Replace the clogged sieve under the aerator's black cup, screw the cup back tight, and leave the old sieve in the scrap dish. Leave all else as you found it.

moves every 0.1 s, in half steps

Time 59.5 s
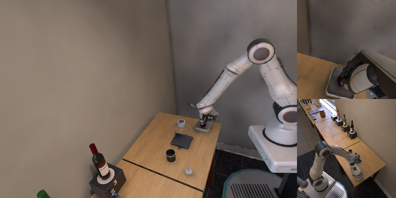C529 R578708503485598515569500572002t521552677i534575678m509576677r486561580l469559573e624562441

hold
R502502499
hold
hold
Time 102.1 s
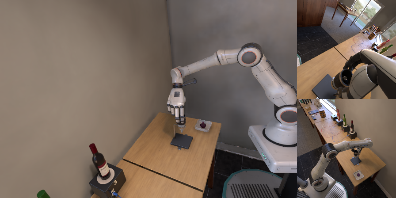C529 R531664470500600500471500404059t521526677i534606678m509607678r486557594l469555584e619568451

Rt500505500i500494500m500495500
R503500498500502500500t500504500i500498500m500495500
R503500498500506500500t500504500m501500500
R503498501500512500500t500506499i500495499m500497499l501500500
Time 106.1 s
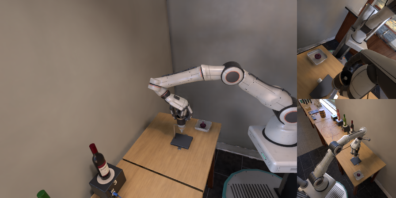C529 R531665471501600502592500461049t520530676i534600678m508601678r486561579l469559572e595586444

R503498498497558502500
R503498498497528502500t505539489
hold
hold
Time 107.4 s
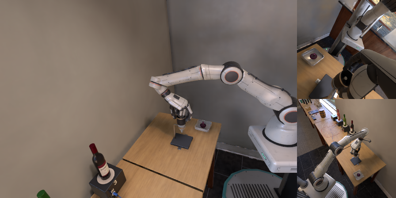C529 R531665470499600499594500465063t520523677i534607679m508608678r486559581l469558574e595586445

R503498498502402499500t501499500r500500507l501498507
R503498501502394499500t501501500r500500504
R503496501502394499500t501501500r500500503l501500502
R502496499502394499500r500500503l501500502
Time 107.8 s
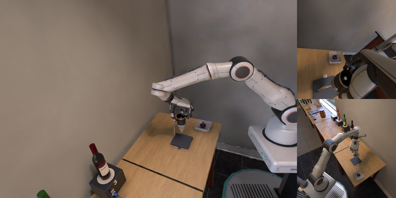C529 R531665470500600499592501539066t521523677i534609679m508610678r486558589l469556580e602577434

R502496499503394501500t500501500r500500503l501500502
R502496499503396501500r500500503l500500503
R502496499503396501500
R502498499503398501500r500499502l501500502
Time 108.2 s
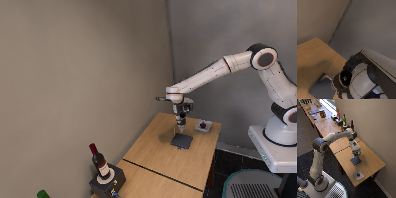C529 R531665470501600499537500593065t521523677i534609679m508610678r486558593l469556584e619563428

R503498498501398502500l501500501
R503498498501402502500
R503496501501404502500
R503496501499414503500
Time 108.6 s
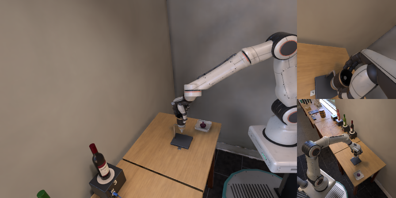C529 R531665470502600500462501593065t521523677i534609679m508610678r486557594l470556584e639555427

R504498500499428503500
R503498498499436503500
R502498499499446503500
R501496502497456504500
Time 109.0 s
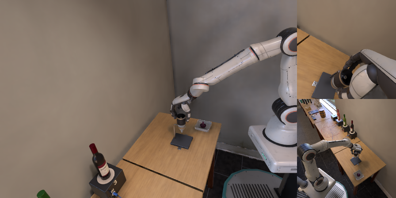C529 R531665470502600500423501564065t521523677i534609679m508610678r486557594l470556584e647553427

R501498502497462504500
R501496502499466503500
R503496501499468503500
R501498502499470503500
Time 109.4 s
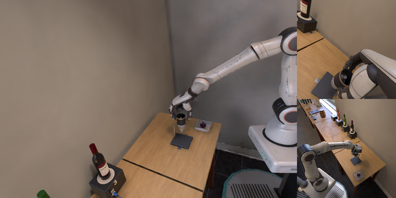C529 R531665470501600500409501541065t521523677i534609679m508610678r486557594l470556584e649553428

R501498502499470503500
R500498500498468501500
R500498500498468501500
R500498500498464501500
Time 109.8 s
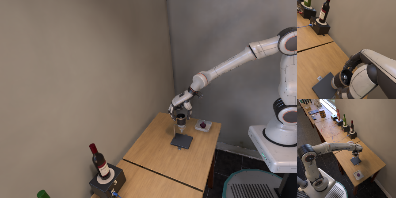C529 R531665470501600501402501518065t521523677i534609679m508610678r486557594l470556584e648553430

R501498502498462501500
R501498502498456501500
R501498502498450501500
R501498502498442501500
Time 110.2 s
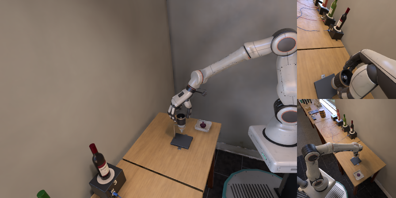C529 R531665470500600501401501484065t521523677i534609679m508610678r486557594l470556584e643554434

R501498502498432501500
R501498502497422499500
R501500502497412499500
R501500502499406498500
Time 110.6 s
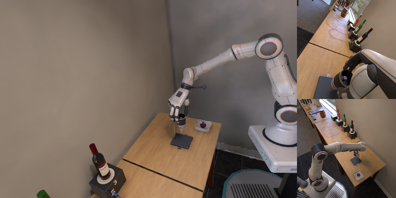C529 R531665470499600501427500432065t521523677i534609679m508610678r486557594l470556584e632560443

R501500502498414497500
R503500501498428497500
R503502501498458497500
R502500499
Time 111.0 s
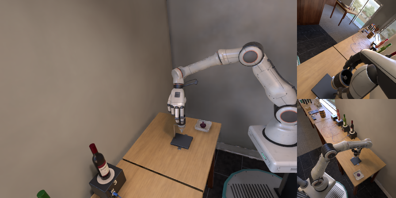C529 R531665470499600500470500405065t521523677i534609679m508610678r486557594l470556584e619568450

hold
hold
R502498499500498500500t500503500i500496500m500497500
Rt500505500i500494500m500494500
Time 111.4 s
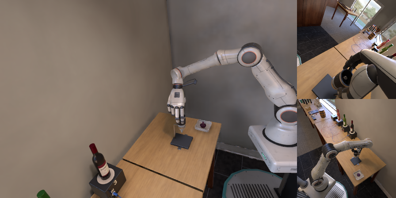C529 R531665470500600500471500404064t521524677i534609679m508609678r486557594l470556584e619568451

R502498499500500500500t500505500i500494500
R503500501500504500500t500504500i500493500m501494500
R503500501500506500500t500504500i500493500m501494500
R503498501500512500500t500505499i499496499m500497499
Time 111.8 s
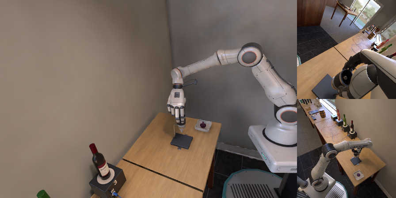C529 R531665470500600500469500405053t521528677i535602679m509603679r486557594l470556584e619568451

R503500501500536500500t502520496i498490497m499491496r500501497l500500497
R503500501500562500500t503534491i497483495m499485494r500500496l501500496
R503498501501582502500t503538489i498480495m499482494r500500496l501501496
R503498501501592502500t503538489i498479495m500481494r500500496l501501496
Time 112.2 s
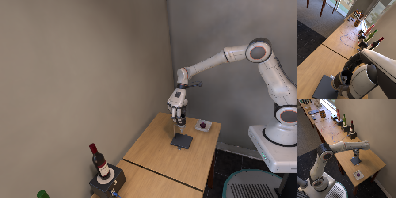C529 R531665470501600500433500425050t522531676i534601678m508602677r486557590l470556581e628562446

R504496500501590502500r500500496
R504496500502582503500r500501496l501501497
R504498500504572503500r500501496l500501497
R504498500504560503500
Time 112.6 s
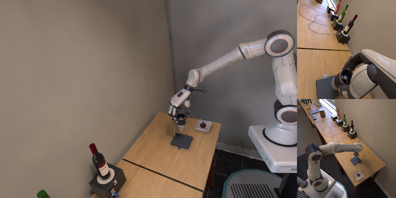C529 R531665470501600499402501478049t521531676i535601678m509602677r486558585l470557577e641555436

R503498501503554501500r499501496l500501497
R503498501503548501500
R504498500503542501500
R503498501503536501500r500502498l500501498
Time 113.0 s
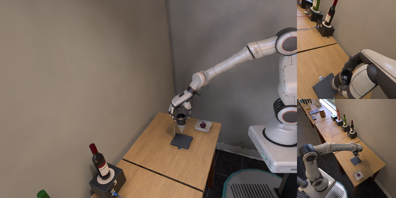C529 R531665470500600499401500515049t521531676i535601678m509602678r486559581l469558574e647553431

R503498501502532499500
R503498501502530499500
R504498503500532500500
R505498502500532500500
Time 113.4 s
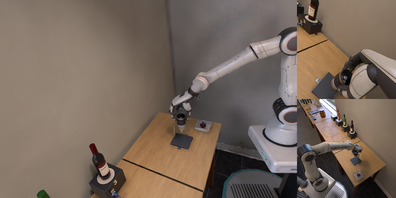C529 R531665470500600499408500538049t522531676i535601678m509602678r486560580l469559572e649553429

R503498501502532499500
R503498501502536499500
R503498501502540499500
R504498503502546499500
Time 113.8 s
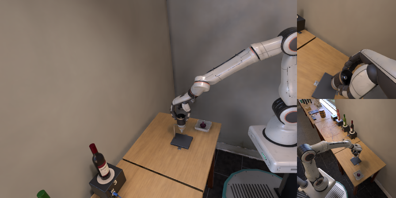C529 R531666470500600499421500561049t522531676i535601678m509602678r486560580l469559572e648553428

R504498503500556500500
R504496503500564500500
R504496503502576499500
R503496501502590499500
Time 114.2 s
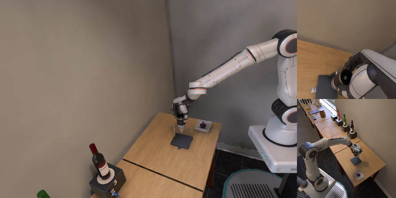C529 R531666470499600499459500591049t523531676i535601678m509601677r486560580l469559572e641554427

R503496501502596499500
R504496503499598498500
R504496503499600498500
R504496503499600498500
